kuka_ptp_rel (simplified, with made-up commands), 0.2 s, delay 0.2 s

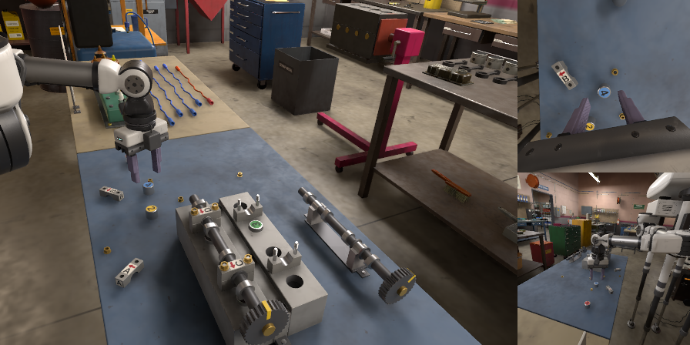R joints -105 91 98 129 94 84 49, 522 239 59, 0 0 -100, 96 29 -1, 51. Torso joints 626. Base. Camera 272 -499 530, 53 67 -52, 80 -59 6

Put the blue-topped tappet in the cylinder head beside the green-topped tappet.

PTP_REL {A1 0.14, A2 -0.39, A3 0.74, A4 -0.22, A5 0.73, A6 -0.38, A7 -0.47}
